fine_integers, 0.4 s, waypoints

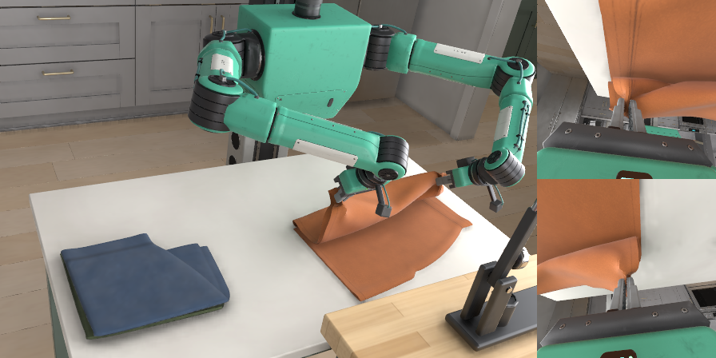R 527 -126 149, -57 -2 -82, 4 -100 0, 4. L 480 246 98, -76 -3 -64, 4 -100 1, 10. Base. Camera 1428 -873 885, -73 44 -53, 45 89 12
52651,-12556,14918,29911,632,-9308,386,48027,24611,9823,28259,488,-13162,957,0,0,0

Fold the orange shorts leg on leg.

56380,-12406,11429,29913,648,-9272,507,50138,24664,7847,28185,547,-13463,511,9,-8,-1
